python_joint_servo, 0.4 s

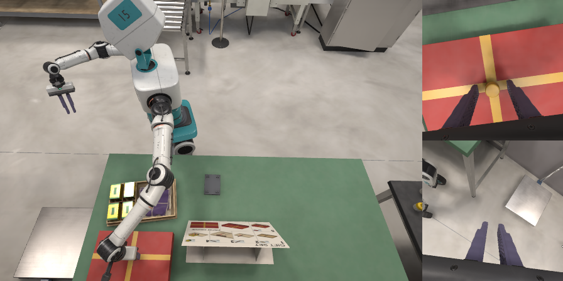R joints 76 32 -68 72 89 -85 -63, 579 -136 957, 5 35 -93, 98 15 11, 22. L joints 95 83 -114 48 -76 77 36, 324 739 884, 0 0 -100, 96 -28 0, 61. Torso joints 388. Base. Camera 23 923 2017, -16 -51 -84, -96 27 2
right.servo_j([1.326, 0.552, -1.185, 1.254, 1.549, -1.485, -1.095])
right.gripper.move(0.022)
left.servo_j([1.660, 1.457, -1.993, 0.836, -1.334, 1.337, 0.634])
left.gripper.move(0.061)
torso.move(0.388)
base.move(0.000, 0.000, 0.000)

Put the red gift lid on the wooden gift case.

left.servo_j([1.647, 1.455, -1.997, 0.835, -1.322, 1.322, 0.632])
left.gripper.move(0.021)
